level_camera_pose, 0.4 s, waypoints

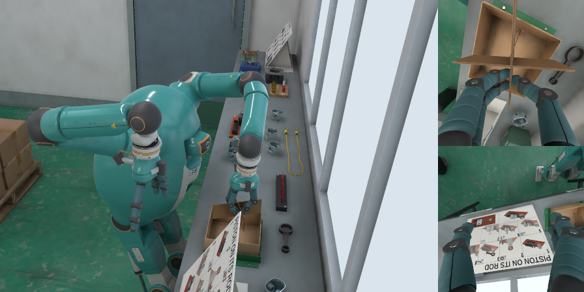R -136 646 843, 0 100 0, 29 0 96, 126, tips 0 -75 146, 12 74 147, -12 74 147. L 110 849 1106, -5 100 -1, 97 5 22, 0, tips 0 8 145, 12 -7 146, -12 -7 146. Base. Camera 982, 2 49 87, 100 -5 0
R466661461500600500529500596126t500500500i500500500m500500500 L528712526495600499597505522000t500500500i500500500m500500500 B500500500

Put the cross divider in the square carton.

R466661461500600500528500596126 L526715523495600499597505522000t500493497i500506498m500506498
